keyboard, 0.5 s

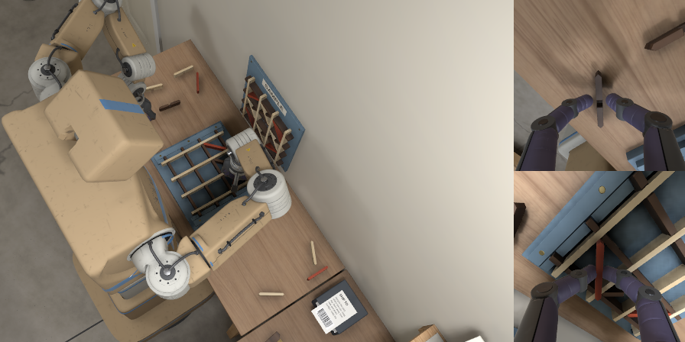R 90 1530 573, -3 100 7, -98 -4 21, 2, tips 0 -10 145, 0 9 146. L -228 1553 766, 0 100 0, 100 0 -2, 15, tips 0 16 146, 0 -15 147. Base. Camera 2444, 10 93 36, 99 -10 0

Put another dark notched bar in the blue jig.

R> f9 w2 k2 x2 L> f5 x1
